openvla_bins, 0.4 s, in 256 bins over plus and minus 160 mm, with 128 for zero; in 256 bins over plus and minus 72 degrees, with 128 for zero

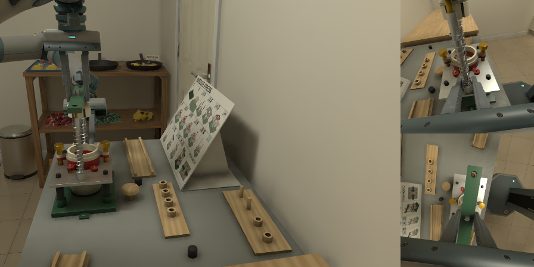R -317 -96 908, -4 94 34, -97 5 -24, 32. L -346 32 1052, 18 81 -56, -97 5 -23, 24. Base. Camera 1326, 4 -94 -35

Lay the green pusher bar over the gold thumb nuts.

128 135 131 128 128 128 42 128 128 128 128 128 128 28 128 128 128
